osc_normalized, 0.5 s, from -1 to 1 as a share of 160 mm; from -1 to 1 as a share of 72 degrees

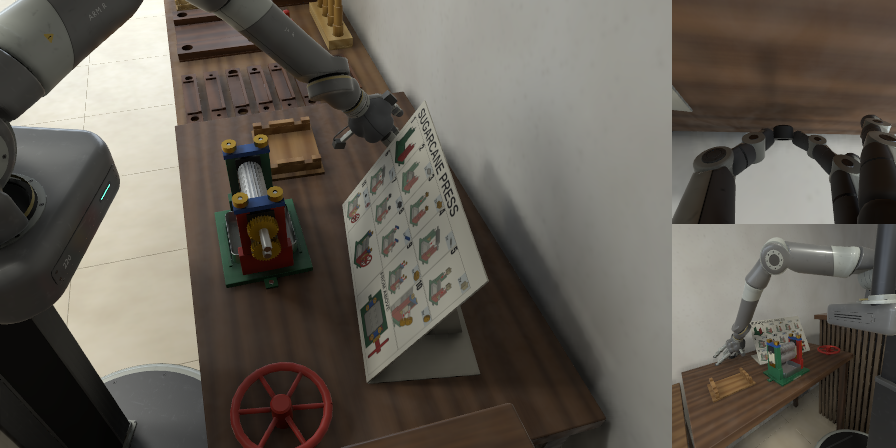R 599 578 53, 59 28 -76, -38 92 4, 21, tips 0 -24 176, 30 106 171, 0 20 178, -30 99 175. Base. Camera 532 -427 845, -6 68 -73, 100 9 0

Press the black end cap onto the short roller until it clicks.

[-0.252, -0.065, 0.082, -0.031, 0.097, 0.001, 0.92, 0.000, -0.007, 0.002, 0.000, 0.000, 0.000, 0.000, 0.000, 0.000, 0.000, 0.000, 0.000, 0.000, 0.000, 0.000]
